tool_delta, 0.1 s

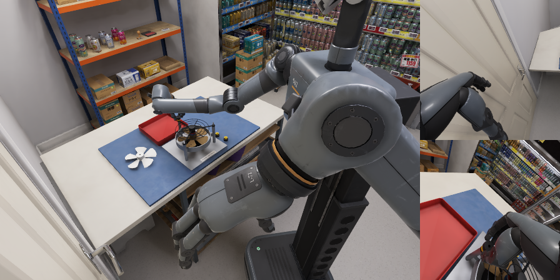R -213 780 1124, -1 100 0, 62 1 79, 22, tips 16 24 123, 25 62 124, 6 63 124, -13 40 66. L 7 331 188, 0 100 0, 99 0 13, 96, tips 17 13 122, 29 -106 123, 6 -107 125, -18 -107 121. Base. Camera 946, -3 65 76, 100 5 0

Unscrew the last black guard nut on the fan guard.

R500499500500500481497t500500500i500496500m500496500r500500500 L500499500 B500500500
